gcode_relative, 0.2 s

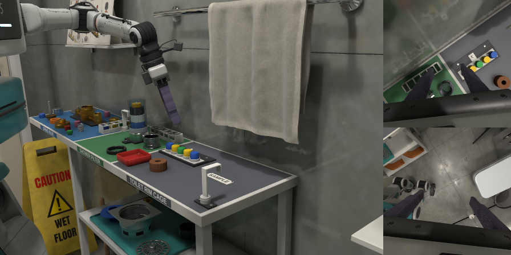R 262 -390 313, 0 0 -100, 0 -100 0, 128. L 464 341 92, 29 5 -96, 18 -98 1, 74. Base. Camera 514 -765 352, 0 97 -26, 100 -1 -4

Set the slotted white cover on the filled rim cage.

T2 G91 G1 X-11.1 Y30.7 Z-10.4 A-0.2 B1.8 C7.6 S74.3
